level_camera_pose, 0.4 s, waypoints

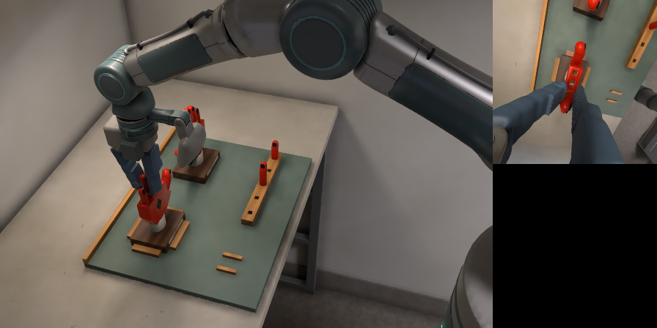R -201 746 786, 5 100 0, 95 -4 -32, 15. Camera 902, -2 66 75, 100 3 0
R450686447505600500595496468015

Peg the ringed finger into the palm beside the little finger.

R450687447505600500595496468028
